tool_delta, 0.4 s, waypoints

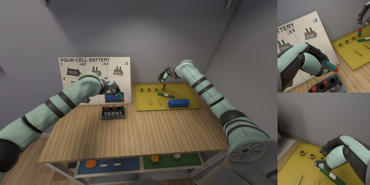R 145 453 578, -52 86 -1, 8 6 100, 22, tips 12 22 105, 18 57 105, 3 57 106. L -92 433 432, 44 90 5, 9 1 -100, 12, tips 12 -28 104, 18 -52 106, 3 -51 105. Base. Head -26 40. Camera 609, 2 69 72, 100 -3 0

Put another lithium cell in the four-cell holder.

R466546493494465505501t500500500i500499500m500500500 L496499505499464500488t501490497i499507498m500503499 B500500500 E501500
